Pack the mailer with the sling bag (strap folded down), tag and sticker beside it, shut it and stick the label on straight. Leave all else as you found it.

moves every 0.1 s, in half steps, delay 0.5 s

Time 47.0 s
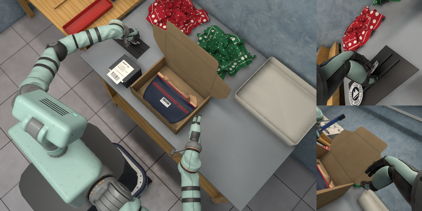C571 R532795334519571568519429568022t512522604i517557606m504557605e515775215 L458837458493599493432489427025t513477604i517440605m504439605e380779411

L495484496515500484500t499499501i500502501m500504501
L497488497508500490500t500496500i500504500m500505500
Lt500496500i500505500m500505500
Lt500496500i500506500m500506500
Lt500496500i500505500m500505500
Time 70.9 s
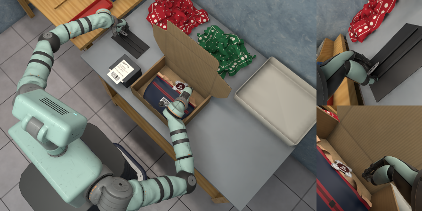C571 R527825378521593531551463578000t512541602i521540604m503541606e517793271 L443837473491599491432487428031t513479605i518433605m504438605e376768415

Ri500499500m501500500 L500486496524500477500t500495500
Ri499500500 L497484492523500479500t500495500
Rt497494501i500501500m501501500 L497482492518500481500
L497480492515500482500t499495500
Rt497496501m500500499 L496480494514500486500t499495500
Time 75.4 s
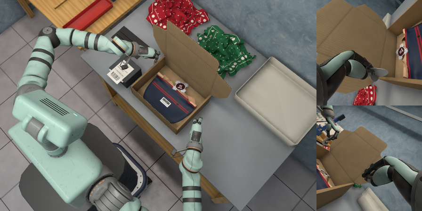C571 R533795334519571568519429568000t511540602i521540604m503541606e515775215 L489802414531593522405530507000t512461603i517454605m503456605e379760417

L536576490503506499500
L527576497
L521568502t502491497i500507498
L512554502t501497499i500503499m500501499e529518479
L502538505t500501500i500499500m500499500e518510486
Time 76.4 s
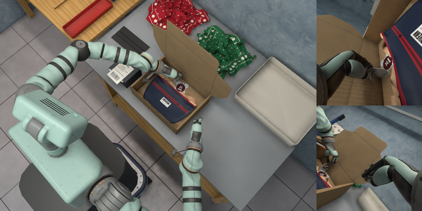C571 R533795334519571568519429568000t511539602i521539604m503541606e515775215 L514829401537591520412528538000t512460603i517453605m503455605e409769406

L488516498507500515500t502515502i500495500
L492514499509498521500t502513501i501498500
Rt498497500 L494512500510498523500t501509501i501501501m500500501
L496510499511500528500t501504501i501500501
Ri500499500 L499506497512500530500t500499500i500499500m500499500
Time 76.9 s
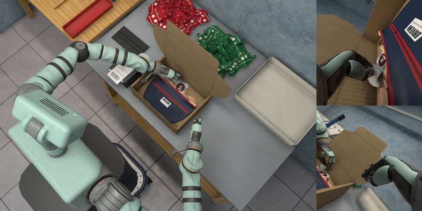C571 R533795334518571568519429568000t511539602i521539604m503541606e515775215 L512834403541589518413532537002t511464603i517449605m503450606e407771406

L499502497509500521500t500492499i500503499m500501499
Rt497497501 Lt500490498i500505499m500502499
L493502502t500495499i500501500m500499500
L490502503499500497500t500509501i500492501m500490501
L488502504t500519501i500485500m500484500
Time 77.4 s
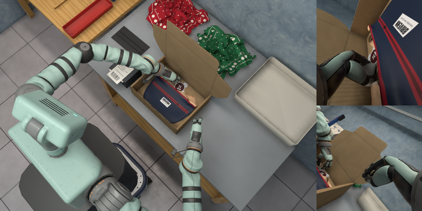C571 R533795334519571568519429568000t511539601i520540604m503541606e515775215 L510838403520594527408508539018t513477604i518446606m504448606e413769404

L490502505500500500500t500518501i500485500m500485500
L490502503i500485500m500491500
L491500501i501488500
L491500501501500503500t500503500i501490500
L490500503t500503500
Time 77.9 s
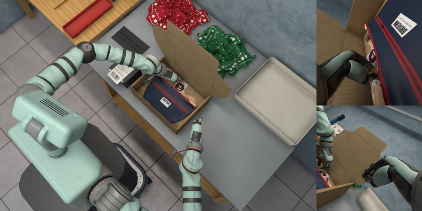C571 R533795334519571568519429568000t511539601i521539604m503541606e515775215 L510838403515594529408503539017t513474604i517445605m504444605e416767403

L490500503501500503500
L491498501i501498500
L494498500499500502500t500502500i501500501
Rm500500499 Li501502501
Li501504501
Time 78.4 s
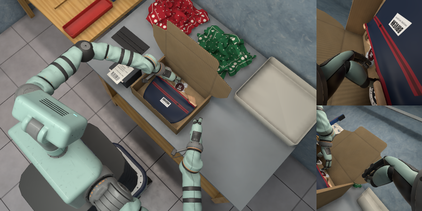C571 R533795334518571568519429568000t511539601i521539604m503541606e515775215 L508838404514594530408501539045t513488604i517429605m504432605e414767404

Lt500499500i501505500
L496500500i501506500
Li501506500
R497496503 Li500506500
R494496504 Li500506500
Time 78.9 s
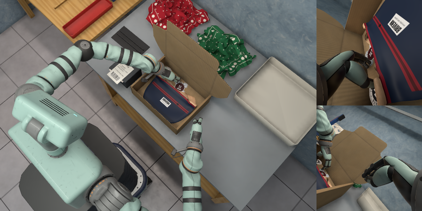C571 R533795334519571568519429568000t511539601i521539604m503541605e515775215 L507838405513595530408500539049t513491604i518426605m503432605e414766404

Rt498497501 Li500506500
hold
Li500505500
hold
Rm500500501
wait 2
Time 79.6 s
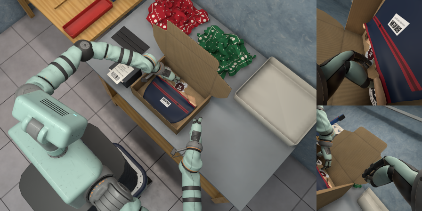C571 R532795335519571568519429568000t511539601i521539604m503541605e515776216 L507838405513595530408500539046t513490604i518431605m503432605e414766404

hold
L497498501i501502500
L503490503
Ri499499500 L507478505i501501500
L507456503i500498500
L504442500500498500500
L500438496495490496500i499498500
L495442496490482492500
L491460496486478491500
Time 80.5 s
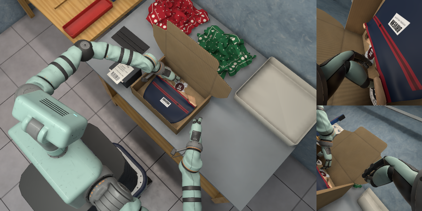C571 R532795335519571568519429568000t511539602i521539604m503541606e515776216 L507838405512595530408500539044t513489604i518435605m504432605e414766404

R497496503m500501500 L488480498485474490500
R496488509501500498500t497489502i501506501m499509501 L488488498483470489500
R493476519503502499500t497474503i501522503m498523502 L488488498483470487500
R488458536507504498500t498464502i502533501m498532501 L486486497483472487500
R485442552510506495500t500471500i500529499m500524499 L486486497483472487500
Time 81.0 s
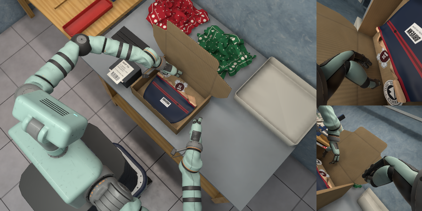C571 R532795335518571568519429568000t511538602i520539604m503541606e515776216 L509824405513595527405504532045t513489604i518433605m504432605e412758407

R482434559510506495500t502483499i499519498m502516498 L488488498483470487500
R481432561510506495500i497509499m502507498 L488488498483470489500
R481430561512508496500t502498500e524512578 L488486498483470489500
R481430561512508496500e521510581 L488486498483472487500
R481430561510506495500t501500500e517512586 L486488497483472487500
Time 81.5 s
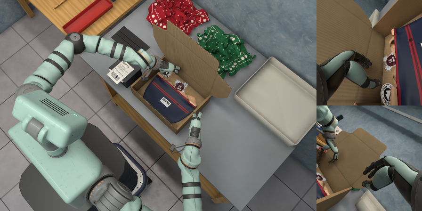C571 R531790340520569570519427566026t508519605i522556607m501560608e517776220 L506820404518597517402517504045t513489604i518433605m504432605e405761410

R483430562510506495500e511510590 L487488495485470488500e486524497
R483430562513506494500t501501500i499500500m501500500e506506590 L489488496485470488500
R482430559513508494500e502500591 L489486496483472487500
R482434558512508496500t502501501 L487486495483472487500
R484438554510506495500 L487486495483470489500
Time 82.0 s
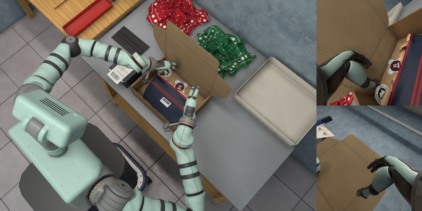C571 R527772357528560575520420557061t511502604i519575605m503576606e524780240 L504817403525596506407526473045t513489604i518433605m504432605e399769411

R487454540508504497500 L489488496485470490500
R491470522505502498500 L489488496485472488500
R497484507 L489488494483472487500
R498494499 L489488494483470487500
L488488493485470490500
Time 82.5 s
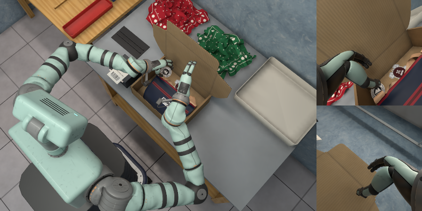C571 R523753375535551579520414546060t512503604i518575605m504576606e525781265 L501814402536593500423530444045t513489604i518433605m504432605e395777409

L488488493485472490500e504522484
R498496499 L489488494485472488500e506522483
L489488496485470488500e508526479
L489488496483470489500
L489486494483470487500
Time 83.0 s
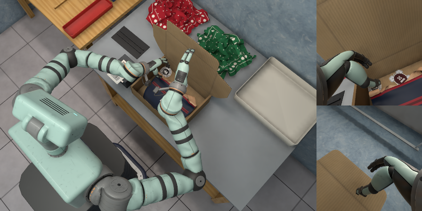C571 R522746381537547580520412543060t513503605i518575605m504576606e524779274 L498811401547588497446526420045t513489604i518433605m504432605e393785406

L486484497484472485500
L480484501484474485500
L470480510484478481500
L459474523483484477500e457510505
L448468536487496472500e427496524
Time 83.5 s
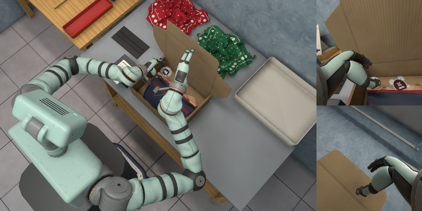C571 R522746381537547580519412543060t513503605i518575605m504576606e524779274 L496808400557582497473516405045t513489604i518433605m504432605e394792400

L439464547491506469500e400484533
L435464552495512468500e387472532
L436464555497516469500
L442462557497518469500
L451456562497516469500
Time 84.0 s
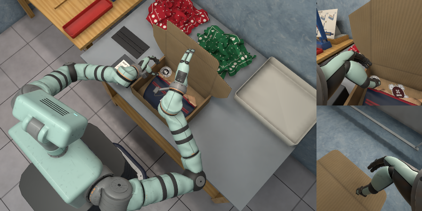C571 R522746381537547580520412543060t513503605i518575605m504576606e524779274 L489803403571571499496502400045t513489604i518433605m504432605e390799396

L473450571498514471500
L499444577498510476500e485450522
L521444574498504482500e519454529
L535448567498500489500
L531460548498500493500
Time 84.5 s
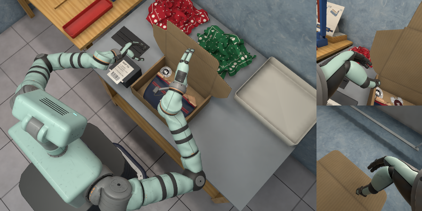C571 R522746381537547580519412543060t513503605i518575605m504576606e524779274 L473792417587546486485499401045t513489604i518433605m504432605e360791403

L519472529500500496500
L508484512
hold
L499496497500498500500
hold
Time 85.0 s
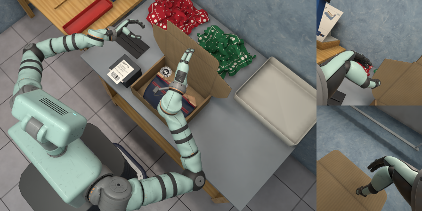C571 R522746382537547580520412543060t513503605i518575605m504576606e524779274 L474778438593528478477500403045t513489604i518433605m504432605e357778409

hold
hold
hold
R500496496
R500496494 L500496496
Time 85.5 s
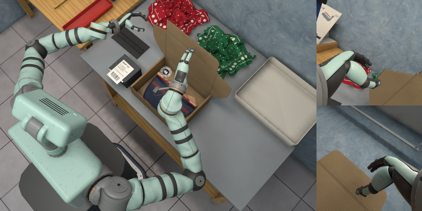C571 R521746381537547580519412543060t513503605i518575605m504576606e524779274 L477774442594526478477500403045t513489604i518433605m504432605e359776411

R500498494
hold
hold
R510496508
R524498522
R539500538502502501500
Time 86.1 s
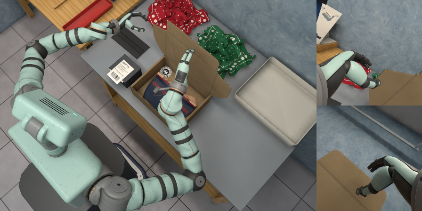C571 R522746381537547580519412543060t513503605i518575605m504576606e524779274 L477774442594526478478500403045t513489604i518433605m504432605e360776411

R548500548e499482530 L501498498
R541512539
R526522523
R514524509
R507522503
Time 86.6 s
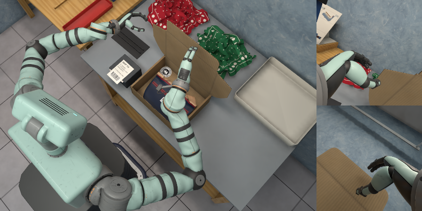C571 R526746385537547580520412543060t513503605i518575605m504576606e524779275 L477774442594526478478500403045t513489604i518433605m504432605e360776411

R501514498503500497500
R497506497507500492500
R496504494514500486500i500498501
R494506493520500482500i500497501
R492506493520500480500t499500499i500496501
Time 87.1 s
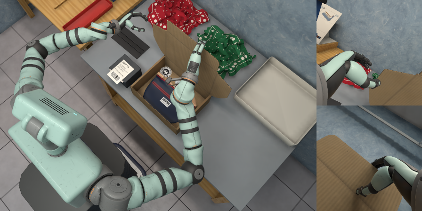C571 R534751393538547580520412542060t513503605i518575605m504576606e523778280 L477775442594526478478500403045t513489604i518433605m504432605e360776411

R492506493521500478500t499500500
R492506493521500478500t500507500i500491501m500498499e446562512
R493508491521500478500t500513500i500488501m500496499e435564518
R493508491518500481500
R493508491514502486500t499509500i500490501m500498500e427552524
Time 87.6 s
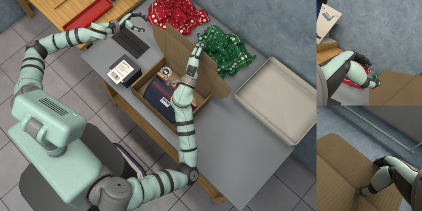C571 R533753392542532585510406531063t513503605i518580604m504576606e519786279 L477774442594526478478500403045t513489604i518433605m504432605e360776411

R493510491511502487500t499502500i501492501m500501500
R487520484t499499500i501493501e438540511
R475534476t499496500i501493501m500502500e462534481
R472540472t500494500i501492502m500502501e495522457
R476544474t500494500i501492502m500502501e513512449
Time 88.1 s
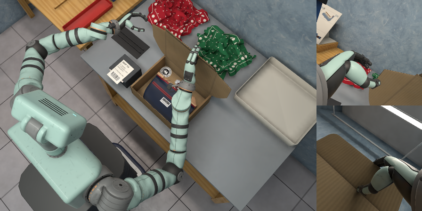C571 R531753390546509589493401514056t514508605i517580604m504572605e505801282 L477774442594526478478500403045t513489604i518433605m504432605e360776411

R479546477t500496500i501492502e520504452
R481546482i500491502m500501500e520502458
R488546487i500492501e519496467 L499496497
R495546496i500493501e521492478
R503542503i500492500e521490489
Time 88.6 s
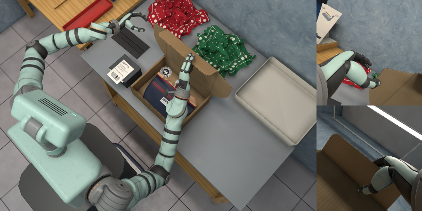C571 R526761385546505588489401511059t513506605i517581604m504575605e492812280 L477775442594526478478500403045t513489604i518433605m504432605e360776411

R509538505i500492500m500498500e516490498
R509524505i500492500e510492502
Rm500497500
Ri500493500
R501500498m500496500
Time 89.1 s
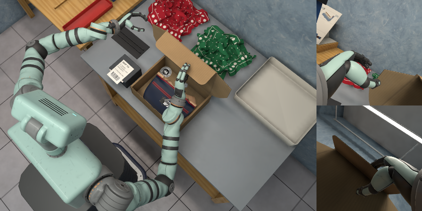C571 R523774382547504588488401510062t513503605i518577606m503577605e496812270 L477774442594526478478500403045t513489604i518433605m504432605e360776411

hold
Rm500496499
Ri500495500e518488498
R501498498m500496499e527482495
R498486493e524484494 L501498498
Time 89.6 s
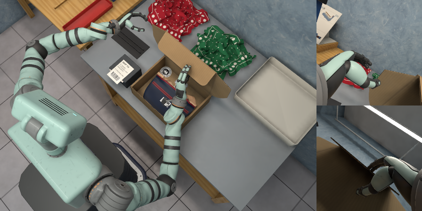C571 R524778383546504588488401510060t513503605i518575605m503577605e498811270 L477774442594526478478500403045t513489604i518433605m504432605e360776411

R495472490i500497500m500498500 L501500498
R495460485495500507500
R493452478489500513500e468522499 L500498496
R493446474488500515500i499498501m500501501e493506495
R493450478485498518500i499499501m500502501e546470485
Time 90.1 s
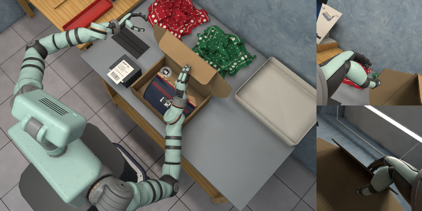C571 R524778383546504588488401511058t513503605i518573605m503575605e501809269 L477775442594526478478500403045t513489604i518433605m504432605e360776411

R496464483477498521500i499500500e575442482
R496470483474498524500i500501500
R495466474476498525500t500504500i500503500m500495500
R495460457479498522500i500503500
R499460440487498518500t500504500
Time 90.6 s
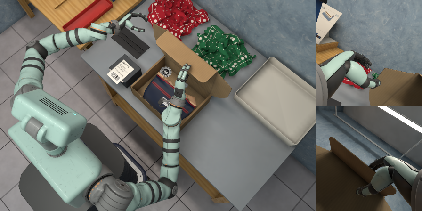C571 R522767379545516588498402519058t513503605i518573606m503574605e499811268 L477775442594526478478500403045t513489604i518433605m504432605e360777411

R510470429499500519500t500504500i500503500m500496500
R522484431506500524500t500504500e504494439
R532500450510500530500t500501500i500501500m500499500e493506450
R536512467514502531500t500513499i500491500m500496499e481520465
R536516473516502532500t500502500i500499500m500499500
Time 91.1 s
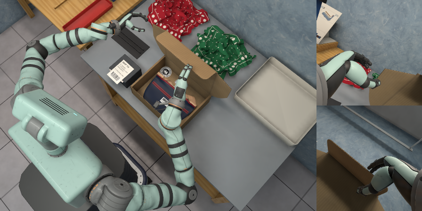C571 R521759371537543582517410539055t513506605i517575606m503571606e517794262 L477775442594526478477500403045t513489604i518433605m504432605e360777411

R533516474515502534500i500495499
R534516472513502533500
R536516473514502531500i500498499m500501500
R535516475514502531500i500496500
R533518474513500533500
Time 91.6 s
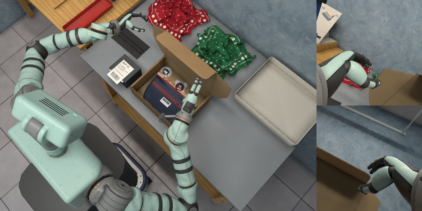C571 R528758357526545586540414532044t513513604i517574606m503567605e518793248 L477775442594526478478500403045t513489604i518433605m504432605e360777411

R533518474513502533500
R533516474514502531500
R533516474512502530500
R535516477511502532500e496498483
R537516482511500534500e503492486
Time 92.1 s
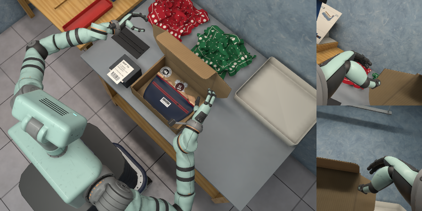C571 R538763350513539591566428521045t513511605i517570605m503568605e511799242 L477775442594526478478500403045t513489604i518433605m504432605e360777411

R540516490507498533500
R541514499505496532500
R545512506502496533500
R546512515500494534500
R546510520498492533500
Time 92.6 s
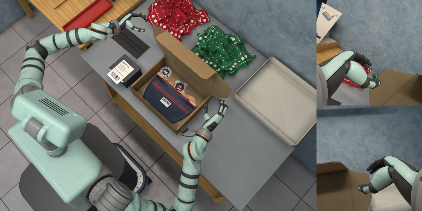C571 R547768344503530595586450513044t513511605i517568605m503568605e508801236 L477775442594526478478500403045t513489604i518433605m504432605e360777411

R545510522496492533500
R542508520496494528500
R529504513495496519500
R517500506496498511500
hold
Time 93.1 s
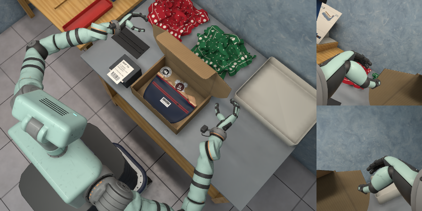C571 R559773346488526596596480517044t513511605i517568605m503568605e514794236 L477775442594526478478500403045t513489604i518433605m504432605e360777411

R498496499500500500500
hold
R498498499
hold
hold
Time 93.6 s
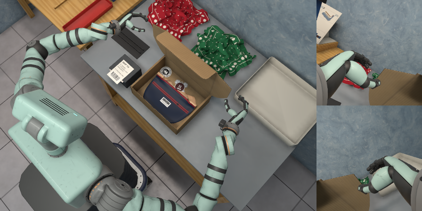C571 R568775350479526594598500522044t513511605i517568605m503568605e523782239 L477775442594526478478500403045t513489604i518433605m504432605e360777411

L498496499
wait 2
R491498512t500501500i500498500m500498500 L509500493499502497500t500498500i500502500m500502500
R484500524t500504500i500495500m500495500 L522502487t500495500i500505500m500505500
R480504535m500495500 L537502482m500505500
R477504543t500505500i500495500m500495500 L545504477t500495500i500505500m500505500
R479502537t500504500i500496500 L540504479t500499500i500501500m500501500
R484500526t500505499 L527502485500502500500t500491499i500507499m500503499
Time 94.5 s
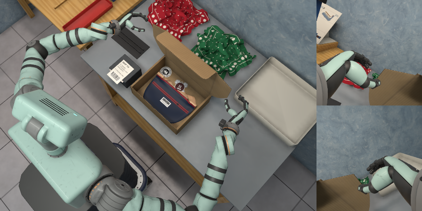C571 R568775351479526594598500522044t513511605i517568605m503568605e523782239 L477775442594526478477500403045t513489604i518433605m504432605e360776411

R489498513t501516497i500490498m500494499 L512498490t500499500i500501500m500502500
Rt500502500i500498500m500499500 L500496496500500500500t500493499i500506499m500503499
R496496499t500498500i500501500 L496496499t500502500i500498500m500501500
Rt499497501i500501501m500498500 Lt500499500i500502500m500502500
Rt499502500i500496500m500495500 Lt500498501i500503501m500504501
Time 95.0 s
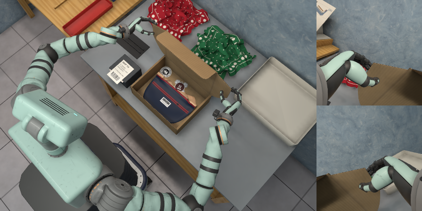C571 R563777361479526594598500522032t513516605i517561605m504562605e522787248 L488777437594525477476500403034t513484604i518438605m504437605e370782410

Ri500496500
Rt500504500i500495500m500495500 Lt500496500i500505500m500505500
Rt500503500i500496500m500495500 Lt500495500i500506500m500506500
Rt500503500i500496500m500495500 Lt500495500i500506500m500506500
Rt500503500i500495500m500495500 Li500506500m500505500
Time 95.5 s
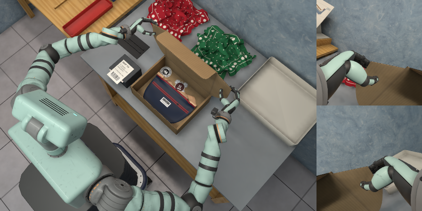C571 R562777362479526594598500522025t513520604i517558605m504559605e521788250 L489777436594525477476500403027t513480604i518442605m504440605e371782410

Rt500503500i500495500m500495500 Lt500495500i500506500m500506500
Rt500503500i500495500m500495500 Lt499495500i500507500m500506500
Rt500503501i500495500 Lt499495500i500506500m500506500
Rt500503500i500495500m500500499 Lt500498499i500503499m500506499
Rt500504501i500495500 Lt502485494i499512495m500504497
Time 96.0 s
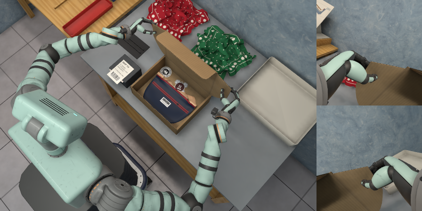C571 R562777362479526594598500522013t513526604i517551605m504551605e521788250 L489777436594525477476500403013t513474605i517450606m504448606e371782410

Rt501507498i500495498m500497499 Lt504471486i498519490m500507495
Rt503522491i499486493m500491497 Lt506462477i498524486m501511493
Rt505534480i498478486m501487494 Li498522487m501511493
Rt505536477i498478486m501488493 L498496499t506465479
Rt505535478i499478487m500487493 Lm503511493
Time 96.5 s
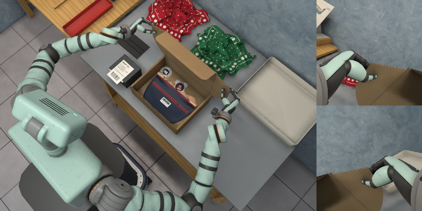C571 R562777362479526594598500522005t513529605i517546606m504547606e521788250 L489777436594525476476500403005t513472605i518455606m504456606e371782410

Rt505534479m499487493
R500496496500502500500 L496496499500498500500
R496496494500506500500 L495496496500494500500
R490498492500512500500 L493498491500488500500
R485498490500522500500 L489498485500478500500
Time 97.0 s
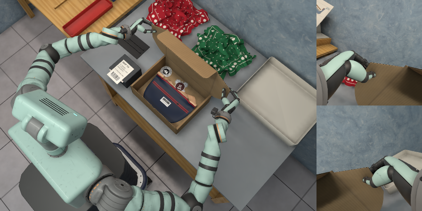C571 R562777362478526594598500522000t513533603i518542604m504544605e521788250 L489777436594525476475500403000t512468603i517459605m501456604e371782410

R479498488500530500500 L486496480500470500500e520550471
R475498488501534498500 L486496475500466500500
R474498490501534498500e453552540 L488496474502466501500
R471498491500536500500m502486491e451546545 L492496471503464499500
R464498493500536500500 L494496466501464498500e558560438
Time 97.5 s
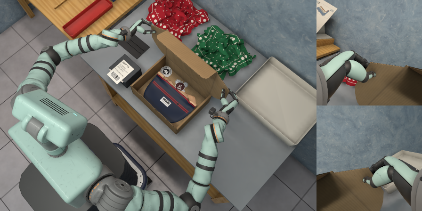C571 R561777361485526595599500516000t512533604i517542604m503544605e520791251 L488777435595525482482499402000t513468604i517458605m507456604e372785408

R452498497500534500500 L496498454500466500500e568564421
R442498501500532500500 L501498442500468500500e575558409
R437498508500526500500 L507498436500474500500i498523486m498513492e571544409
R437502513500518500500 L510502435500482500500e555526429
R435512503495510502500 L500510432498490506500e529518453
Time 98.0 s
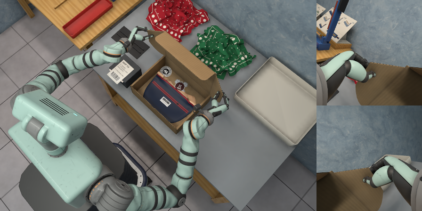C571 R555777358515526595599500484000t512533603i517542604m503544605e507806259 L485777429596526513513500401000t513467603i518458605m507456604e379799398

R434524488487504506500 L487522433495496513500t506467479m501510495e507518460
R439536475485500507500m502488494 L471536440494498515500e488522457
R444546466484498509500 L465546446494502517500m502509496e475526458
R451556466481494510500e480518458 L465554452491506518500e467526464
R458562471481492510500t504533480i498475486m502487492e492512448 L468560460490506520500e463522469
